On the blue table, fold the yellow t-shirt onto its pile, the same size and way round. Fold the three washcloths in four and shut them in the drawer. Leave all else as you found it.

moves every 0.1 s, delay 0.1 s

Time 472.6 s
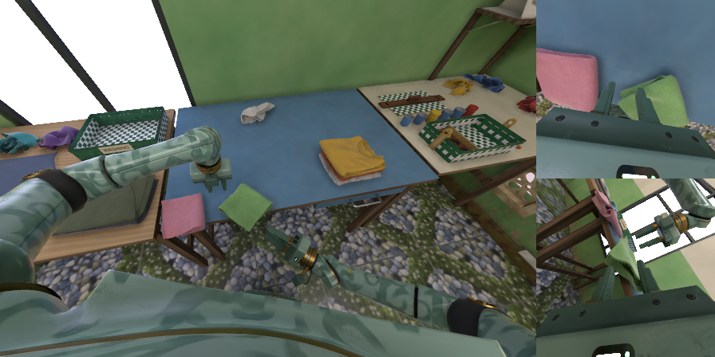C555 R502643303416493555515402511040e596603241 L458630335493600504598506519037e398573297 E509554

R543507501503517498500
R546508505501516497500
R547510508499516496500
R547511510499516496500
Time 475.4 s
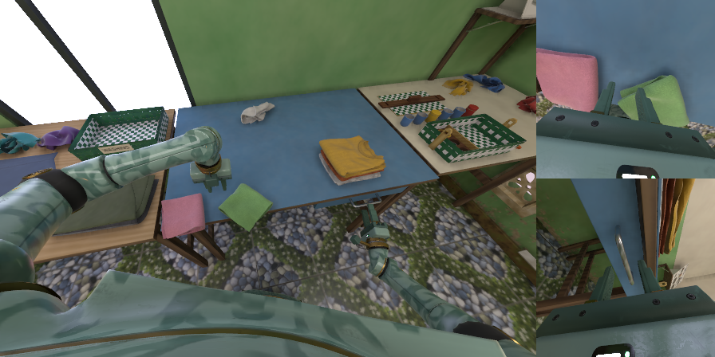C555 R602662336510500599500400500043e594605236 L458630335493600504598506519037e398573297 E509554

R504499517
R502499509
hold
R500500500
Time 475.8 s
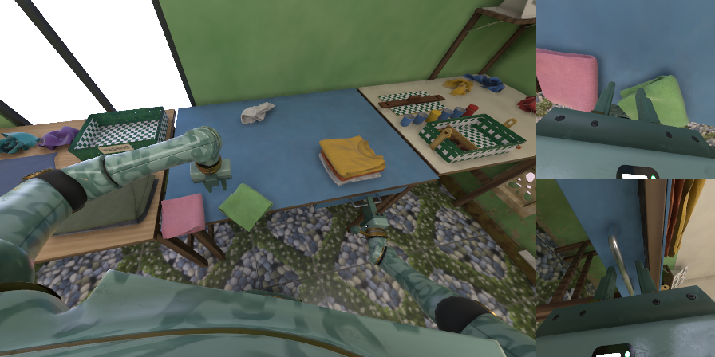C555 R603662343510500599500400500035e592605244 L458630335493600504598506519037e398573297 E509554

R500500500500500500466
hold
hold
hold
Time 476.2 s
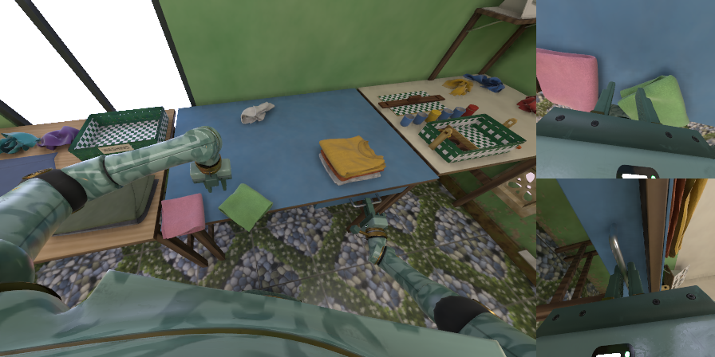C555 R603662343510500599500400500010e591605244 L458630335493600504598506519037e398573297 E509554

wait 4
R500499498
R501499496
R501499494
R502499491
R502499488
